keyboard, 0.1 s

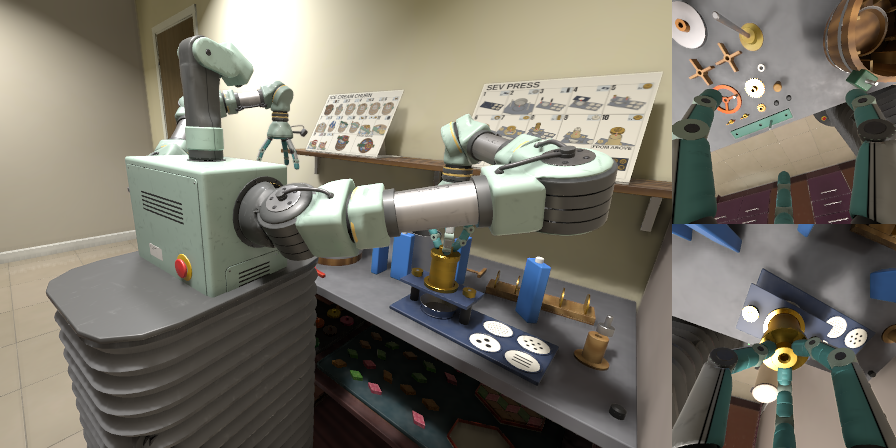R 261 236 655, 1 100 1, 65 0 -76, 22, tips 0 -19 146, 17 9 146, -16 11 145. L -201 118 1158, 0 100 0, 80 0 -60, 142, tips 0 82 147, 71 -41 147, -71 -41 147. Base. Camera 1213, 1 28 96, 100 -4 0

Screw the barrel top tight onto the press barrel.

R> r1 e4 x15
